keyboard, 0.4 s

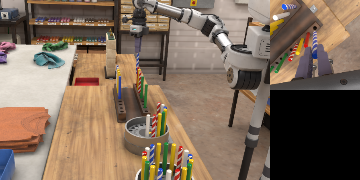R 28 337 1371, 1 100 0, 38 0 92, 10. Base. Camera 555, 2 37 93, 100 -4 0

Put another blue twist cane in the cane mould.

> d1 r69 s31 x10
